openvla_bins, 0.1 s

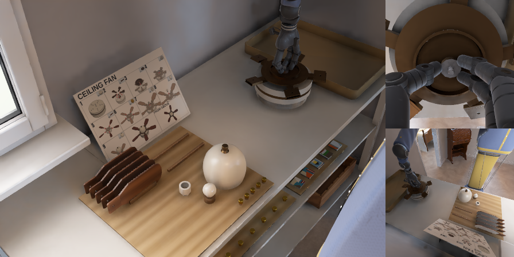R 381 -256 1859, 6 73 68, 72 -51 48, 24, tips 0 -24 176, 15 21 177, -15 24 178. Base. Camera 1996, -3 -75 -66

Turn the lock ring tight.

128 128 128 129 155 152 16 128 128 128 128 128 128 128 128 128 128 128 128
